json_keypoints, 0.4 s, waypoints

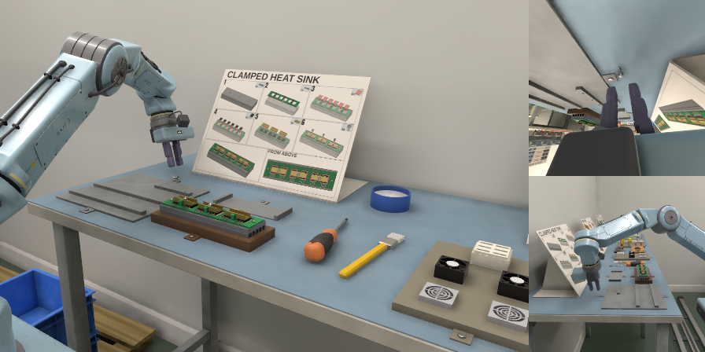R 654 158 41, -10 -34 -94, 99 -7 -8, 16. Base. Camera -156 -639 335, 81 52 -28, 54 -84 2
{"arm": {"points": [666.3, 198.2, 153.1, 636.2, 158.9, 42.3, 672.0, 156.5, 39.3]}, "base": [0.0, 0.0, 0.000]}

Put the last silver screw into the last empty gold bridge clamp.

{"arm": {"points": [657.0, 189.6, 125.0, 633.3, 151.7, 12.2, 668.7, 145.6, 12.5]}, "base": [0.0, -0.1, 0.000]}
